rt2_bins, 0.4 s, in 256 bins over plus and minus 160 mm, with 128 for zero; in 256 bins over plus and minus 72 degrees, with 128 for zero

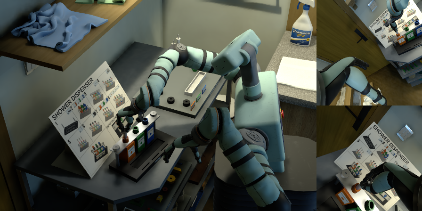R 555 100 171, 4 3 -100, 96 -28 3, 2, tips 13 32 105, 20 46 105, 6 47 105. L 302 384 315, 0 0 -100, -100 0 0, 81, tips 13 10 103, 18 -89 104, 3 -90 105. Base. Camera 203 1411 1329, 13 -78 -61, -99 -15 -2

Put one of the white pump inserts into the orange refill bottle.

0 128 128 109 128 128 128 255 128 128 128 128 128 128 128 128 128 128 128 128 128 128 128 0 128 128 128 128 128 128 128 128 128 128 128 128
